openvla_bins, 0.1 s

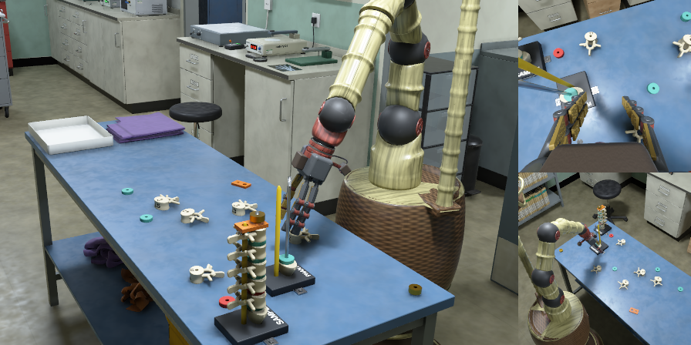R 68 112 1520, -41 89 21, -26 -34 90, 73. Base. Camera 749, 2 -94 -35

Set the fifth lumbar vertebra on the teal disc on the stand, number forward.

115 123 138 128 154 138 140 128 128 128
